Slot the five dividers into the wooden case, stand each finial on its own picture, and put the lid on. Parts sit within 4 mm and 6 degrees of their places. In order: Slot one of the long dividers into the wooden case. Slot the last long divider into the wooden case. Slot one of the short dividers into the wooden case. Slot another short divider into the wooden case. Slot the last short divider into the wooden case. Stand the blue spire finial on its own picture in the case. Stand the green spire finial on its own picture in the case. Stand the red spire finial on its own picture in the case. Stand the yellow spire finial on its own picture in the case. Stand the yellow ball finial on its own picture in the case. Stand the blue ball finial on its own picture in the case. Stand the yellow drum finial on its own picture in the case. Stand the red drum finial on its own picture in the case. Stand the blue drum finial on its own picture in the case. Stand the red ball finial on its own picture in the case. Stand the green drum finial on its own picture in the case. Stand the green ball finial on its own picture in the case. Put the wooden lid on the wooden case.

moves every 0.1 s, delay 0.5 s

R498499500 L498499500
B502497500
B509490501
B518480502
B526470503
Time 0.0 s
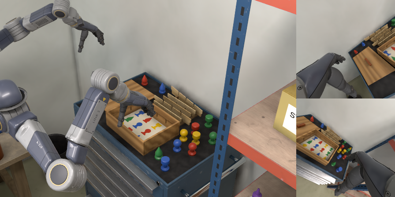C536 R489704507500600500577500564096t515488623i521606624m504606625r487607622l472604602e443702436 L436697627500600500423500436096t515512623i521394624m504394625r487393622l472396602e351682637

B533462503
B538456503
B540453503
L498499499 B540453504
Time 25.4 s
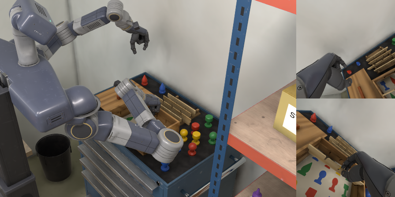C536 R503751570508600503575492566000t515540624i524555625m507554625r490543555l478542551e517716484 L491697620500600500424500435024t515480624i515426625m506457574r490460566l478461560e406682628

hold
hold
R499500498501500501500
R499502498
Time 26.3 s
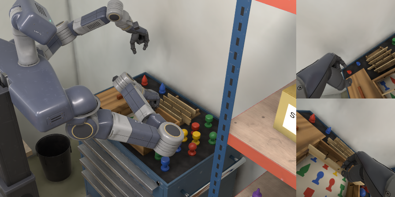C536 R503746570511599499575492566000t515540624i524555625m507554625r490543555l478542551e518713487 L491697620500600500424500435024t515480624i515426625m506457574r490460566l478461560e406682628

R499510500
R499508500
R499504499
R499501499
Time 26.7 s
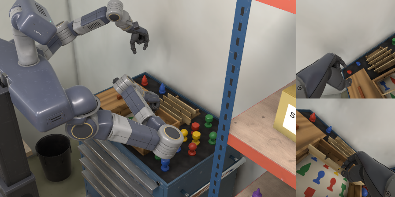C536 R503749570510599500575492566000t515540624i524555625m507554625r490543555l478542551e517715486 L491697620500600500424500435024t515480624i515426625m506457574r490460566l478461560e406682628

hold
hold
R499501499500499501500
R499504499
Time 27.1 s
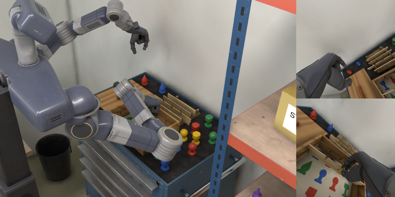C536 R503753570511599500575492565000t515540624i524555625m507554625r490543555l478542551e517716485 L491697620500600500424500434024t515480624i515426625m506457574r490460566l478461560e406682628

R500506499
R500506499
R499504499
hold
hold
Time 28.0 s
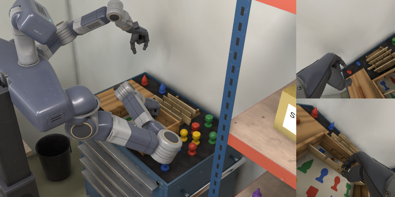C536 R503757570510600500575493566000t515540624i524555625m507554625r490543555l478542551e516718484 L491697620500600500424500435024t515480624i515426625m506457574r490460566l478461560e406682628

R499507499t502514495i498495499
R499506499
R499503500
hold
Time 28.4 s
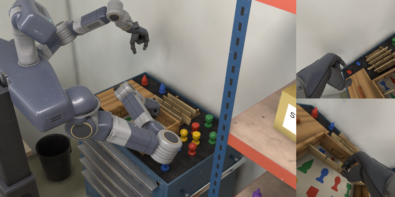C536 R503757570510600500575493566000t515540624i524555625m507554625r490543555l478542551e516718484 L491697620500600500424500434024t515480624i515426625m506457574r490460566l478461560e406682628

hold
R499500499
hold
hold
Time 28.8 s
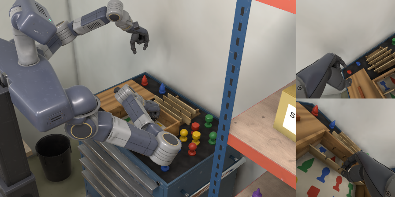C536 R503760570510600500575493566000t515540624i523555625m507554625r490543555l478542551e515719483 L491697620500600500424500435024t515480624i515426625m506457574r490460566l478461560e406682628

hold
Rt501507498i500497499m499496498
Rt501500500i500499500m500499500
Rt500499500i500502500m500502500
Rt500498500i500503500m500503500
Rt500497500i500504500m500504500
Rt500495500i500505500m500505500r500499502l500499501
Ri500503500r500496504l501497503
Rm500502500r500499505l500499504
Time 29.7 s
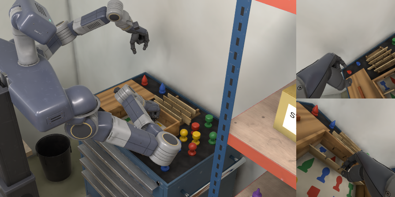C536 R503760570510600500575493566000t515540624i523555625m506555625r490543555l478542551e515720483 L491697620500600500424500434024t515480624i515426625m506457574r490460566l478461560e406682628

Rr500499503l500499503
Rt500499500r500500506l501499505
R499494499
R499485499r500500504l501500504e504491504
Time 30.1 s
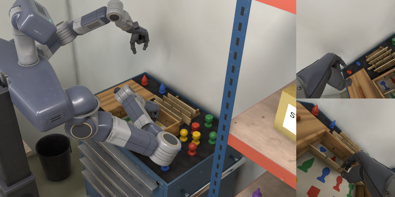C536 R503760570510600500575493566008t515536624i523559626m507559626r490543556l478542551e515720483 L491697620500600500424500434024t515480624i515426625m506457574r490460566l478461560e406682628

R502476502r500500502e506487506
R508470506502500500500l500500501e506486506
R519473514503500500500e505487506
R531482523502500500500e504488509
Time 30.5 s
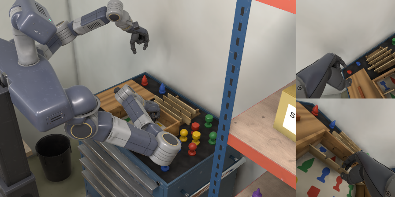C536 R503760570510600500575493566012t515533624i523561626m507561625r490541561l478539556e515720483 L491697620500600500424500434024t515480624i515426625m506457574r490460566l478461560e406682628

R539492530502500500500e502491511
R542500532503500500500e501494512
R539507529503501500500e499498512
R533511523503501500500e498501511
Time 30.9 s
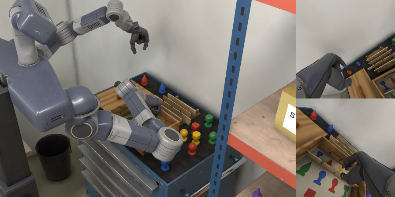C536 R505751571510600501575492566013t515533624i523561626m507561625r490540566l479539560e517715485 L491697620500600500424500434024t515480624i515426625m506457574r490460566l478461560e406682628

R523513516
R512513508502500499500
R504510503
R501506500
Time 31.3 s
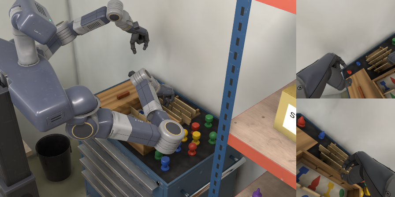C536 R521747584509599504575490566013t515533624i523561626m507561625r490540566l479539560e519711489 L491697620500600500424500434024t515480624i515426625m506457574r490460566l478461560e406682628

R500502499501500500500
R499501499
hold
hold
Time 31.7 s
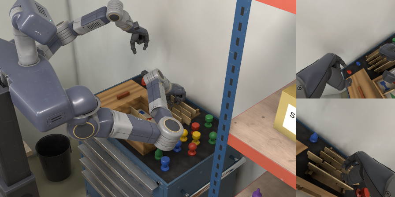C536 R531752592509599506575489565013t515533624i523561626m507561625r490540566l479539560e518712493 L491697620500600500424500434024t515480624i515426625m506457574r490460566l478461560e406682628

hold
R499505499m500499500
R499510499
R499511499
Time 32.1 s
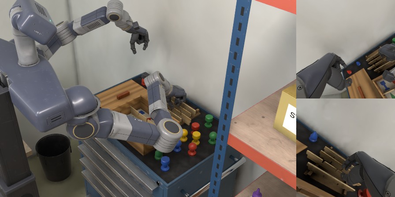C536 R532754592509599508575488565013t515533624i523561626m507561625r490540566l479539560e517713492 L491697620500600500424500435024t515480624i515426625m506457574r490460566l478461560e406682628

R500509500
R500505500
hold
hold
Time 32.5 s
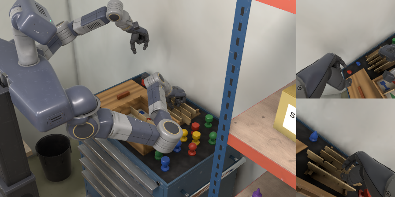C536 R532755592509599508575488565013t515533624i523561626m507561626r490540566l479539560e517713492 L491697620500600500424500434024t515480624i515426625m506457574r490460566l478461560e406682628

hold
hold
R499500499t500505500i500495500m500495500
hold
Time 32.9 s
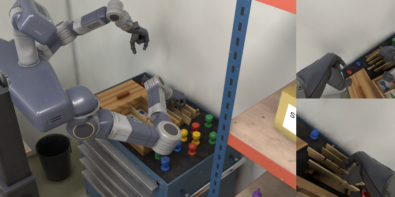C536 R532759592509599508575488565012t515533624i523561626m507560625r490540566l479539560e516716492 L491697620500600500424500434024t515480624i515426625m506457574r490460566l478461560e406682628

Rt500505500i500494500m500494500
R499499499t500505500i500494500m500494500
Rt500505500i500494500
Rt500504499i500498499m499498499
Rt501510496i499497498m499496497r500500498l500501498
Rt502515493i498494496m499494495r500500497l501500497
R499495499t502516494i499496497l501500497
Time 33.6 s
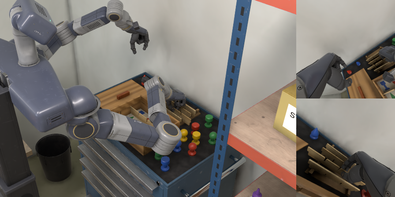C536 R532759592509599508575488565003t515537625i523556626m507555626r490540566l479539560e516716492 L491697620500600500424500435024t515480624i515426625m506457574r490460566l478461560e406682628

R499485499t502517494i499492496m500492497r500500497l501501497
R499473499r500500497l501500498e505486503
R498464498i498491497m499491497l500500498e507480504
R491461493499500501500t501516495r500500497l500500498e507480501
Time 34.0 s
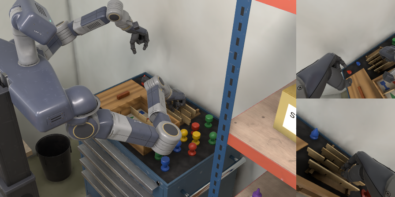C536 R532759592509599508575488565001t515537625i524553626m506553626r490540566l479539560e516716492 L491697620500600500424500435024t515480624i515426625m506457574r490460566l478461560e406682628

R479463484498500502500e506484497
R469471475498500502500r500501497l500501498e504490493
R462481469498500502500e503497488
R458490466498500502500e501502488
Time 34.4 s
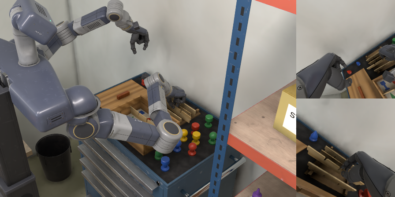C536 R532753592509599508575488565000t515539624i525553626m507553626r490540561l479540555e517713492 L491697620500600500424500435024t515480624i515426625m506457574r490460566l478461560e406682628

R456496465r500501499l500501499e500505489
R456501465498500502500e499506491
R456505465e498508494
R460508469498500502500r499501499l500501499e498509496
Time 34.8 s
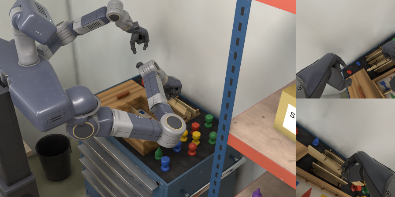C536 R526739588508600506575490565000t515539625i524553626m506553626r490540559l479540553e520706491 L491697620500600500424500434024t515480624i515426625m506457574r490460566l478461560e406682628

R469513476498500503500e496510498
R480516484
R491516493
R497512498
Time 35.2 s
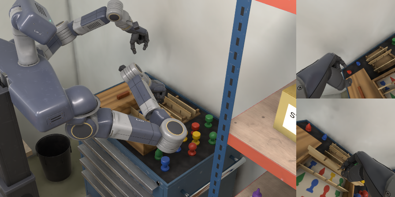C536 R506735571505600504576493565000t515539625i524553626m506553626r490542557l478541552e520708485 L491697620500600500424500435024t515480624i515426625m506457574r490460566l478461560e406682628

R499506500
R499502500499500500500
hold
hold
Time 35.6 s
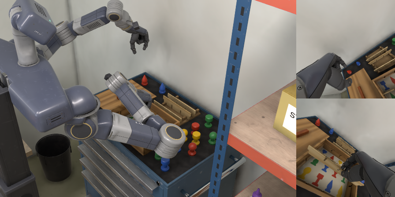C536 R493740561502600502576497565000t515539625i524553626m506553626r490542556l478542551e519712483 L491697620500600500424500435024t515480624i515426625m506457574r490460566l478461560e406682628

hold
R499500499500500499500
R499502499500500498500
R499503500500499497500
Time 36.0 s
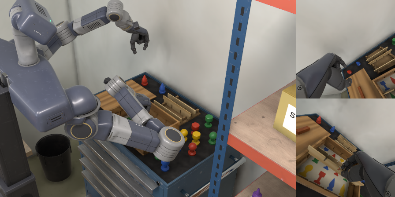C536 R492744560502600501576497565000t515539625i524553626m506553626r490542556l478542551e518714483 L491697620500600500424500435024t515480624i515426625m506457574r490460566l478461560e406682628

R499503500499499496500
R498503500499499496500
R499502500
R499501499500500499500
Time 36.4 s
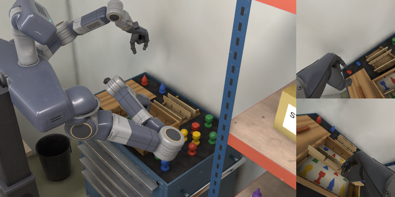C536 R492744560503600501576497565000t515539625i524553626m506553626r490542556l478542551e518714483 L491697620500600500424500434024t515480624i515426625m506457574r490460566l478461560e406682628

hold
hold
hold
R499501499
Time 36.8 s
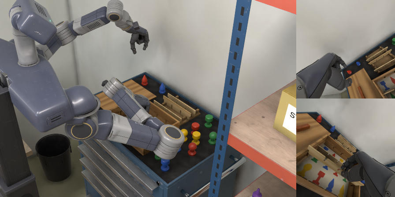C536 R492746561508600500575494566000t515539625i524553626m506553626r490542556l478542551e518713485 L491697620500600500424500435024t515480624i515426625m506457574r490460566l478461560e406682628

R499502499
R499505499
R500508499
R499511499
R499512499e498502498
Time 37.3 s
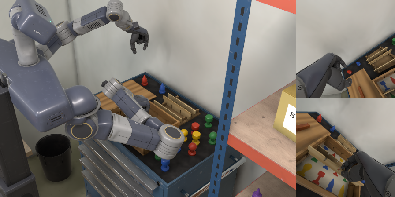C536 R492746560509600500575493566000t515539625i524553626m506553626r490542556l478542551e518713485 L491697620500600500424500435024t515480624i515426625m506457574r490460566l478461560e406682628

R499511499
R499508500t502516494i497491496r500501500
R499504499
hold
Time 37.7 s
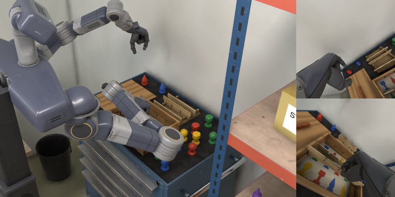C536 R492749560509600500575493566000t515539625i524553626m506553626r490542556l478542551e518714484 L491697620500600500424500435024t515480624i515426625m506457574r490460566l478461560e406682628

hold
R499502500
R499504500
R499505499
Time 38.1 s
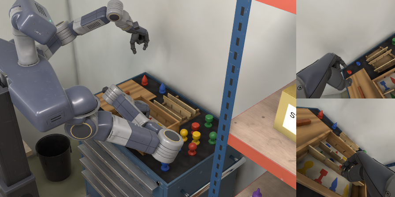C536 R492753560509600500575493566000t515539625i524553626m506553626r490543556l478542551e517716483 L491697620500600500424500434024t515480624i515426625m506457574r490460566l478461560e406682628

R499506499
hold
hold
hold
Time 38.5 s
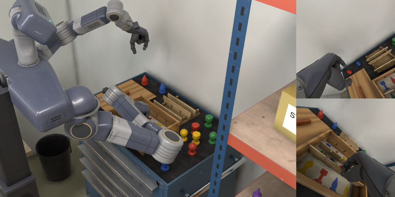C536 R492754561509600500575493566000t515539625i524553626m506553626r490543556l478542551e517716482 L491697620500600500424500435024t515480624i515426625m506457574r490460566l478461560e406682628

R500502499
R499504500501499500500
R499507499
R499508499
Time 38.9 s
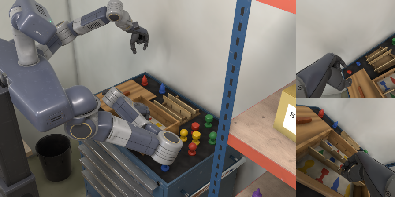C536 R492756561509600500575493566000t515539625i523553626m506553626r490543556l478542551e517717482 L491697620500600500424500434024t515480624i515426625m506457574r490460566l478461560e406682628

R499506499500500501500
hold
R499501500
hold
hold
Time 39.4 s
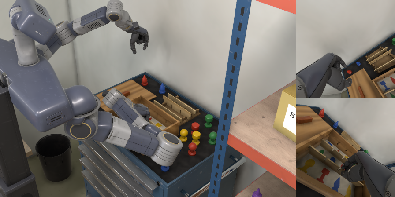C536 R492758561509600501574493567000t515539625i523553625m506553626r490543556l478542551e516718481 L491697620500600500424500434024t515480624i515426625m506457574r490460566l478461560e406682628

Rt501513496i499494498m500494497
Rt500504499i500498499m500498499
Rt500499500i500501500m500501500
Rt500498500i500502500m500502500
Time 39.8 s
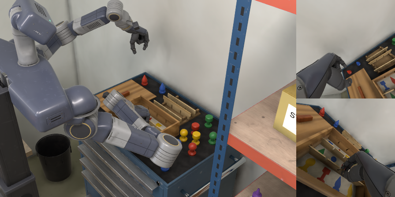C536 R492759561508600501574493567000t515539625i523553625m506553626r490543556l478542551e516719480 L491697620500600500424500435024t515480624i515426625m506457574r490460566l478461560e406682628

Rt500497500i500503500m500503500
Rt500496500i500504500m500504500
Rt500495500i500506500m500507500r500498503l501498503
Rt500497500m500505500r500499503l501497504
Rt500499499m500503499r500498507l500499504
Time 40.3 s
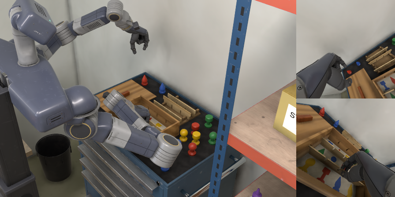C536 R492760561508600501574494567002t515537625i524554626m506554626r490543556l478542551e516719480 L491697620500600500424500435024t515480624i515426625m506457574r490460566l478461560e406682628

Rr500500504l500499502
R499498499r500500504l500500502
R499491499r500500502
R500483500r500500502l501500502e504491506
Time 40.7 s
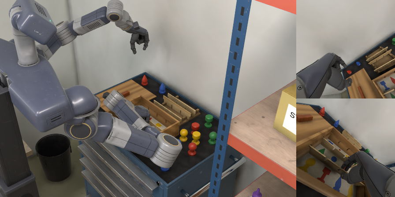C536 R492760561508600501574494567012t515533625i524559625m506560626r490542558l478541552e516719480 L491697620500600500424500434024t515480624i515426625m506457574r490460566l478461560e406682628

R504476504r500500502e506487508
R510473509499500501500l500500502e505487509
R521478519499501502500r500499501l500500502e505487509
R531486528500501503500r500499501e503489510
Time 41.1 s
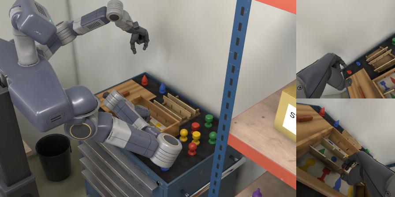C536 R492759561508600501574494567014t515532624i524561626m506561625r490541563l478540556e516719480 L491697620500600500424500434024t515480624i515426625m506457574r490460566l478461560e406682628

R536492532e503489510
R537496533500500501500
R537499534500500501500
R537501534500500501500
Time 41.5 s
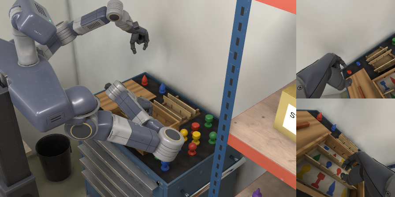C536 R495749564507600500574495567014t515532624i524561626m506561625r490541565l478540558e518714483 L491697620500600500424500435024t515480624i515426625m506457574r490460566l478461560e406682628

R538503534500500501500e499491521
R538504534500501501500
R537505533
R535508532501500501500
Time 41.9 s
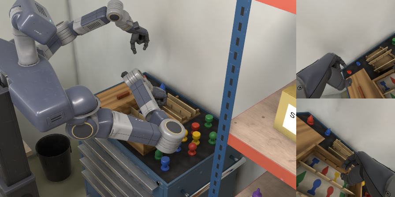C536 R511746578503600499575498566014t515532624i524561626m506561625r490540566l478540559e519710488 L491697620500600500424500434024t515480624i515426625m506457574r490460566l478461560e406682628

R530509527501500501500
R523511520500501501500e492496522
R514511511
R507510505500500500500
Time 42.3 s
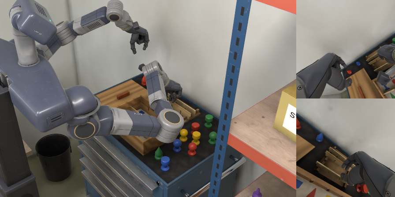C536 R525747592501600498575500566014t515532624i524561626m506561625r490540566l478540559e518706497 L491697620500600500424500434024t515480624i515426625m506457574r490460566l478461560e406682628

R503506501
R500503499
hold
hold
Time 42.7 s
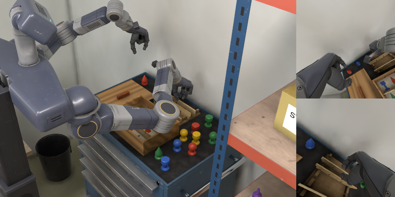C536 R539752605498600498576503565014t515532624i524561626m506561625r490540566l478540559e515705508 L491697620500600500424500434024t515480624i515426625m506457574r490460566l478461560e406682628

hold
R499505499
R499510499
R499511499500501500500
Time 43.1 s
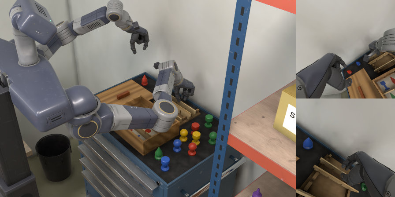C536 R540755606498600498576503565014t515532624i524561626m506561625r490540566l478540559e514705510 L491697620500600500424500435024t515480624i515426625m506457574r490460566l478461560e406682628

R499508499
R499505499
R500502498
hold
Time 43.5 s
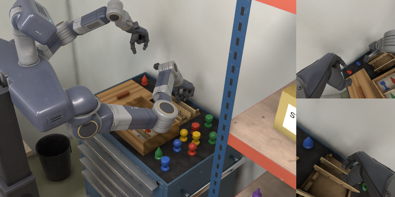C536 R540755606498600498576503565014t515532624i524561626m506561625r490540566l478540559e514706510 L491697620500600500424500435024t515480624i515426625m506457574r490460566l478461560e406682628

hold
R499499499
hold
hold
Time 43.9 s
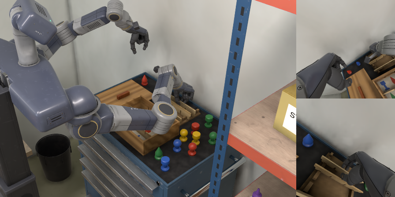C536 R540760606498600498576503565014t515532624i524561626m506561625r490540566l478540559e513708510 L491697620500600500424500434024t515480624i515426625m506457574r490460566l478461560e406682628

Rt500504500i500494500m500496500
hold
Rt500504500i500494499m500495500
Rt500504500i500494499m500495500
Ri500495500m500495500
Rt500500501i499500500m500495500
R499500499t500503499i499499499m500499499
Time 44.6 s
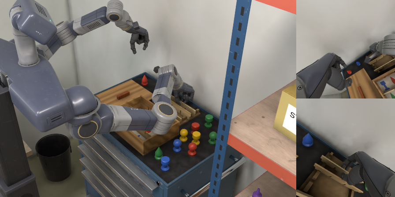C536 R540760605498600498576503565010t515534624i524558626m506559625r490540566l478540559e513708510 L491697620500600500424500434024t515480624i515426625m506457574r490460566l478461560e406682628

Rt501510497i499497498m500498498r500500498l501500499
Rt502515494i499494498m499496497r500500497l501500497
hold
R499494499t501513495i498492497m499494497r500500497l501500497
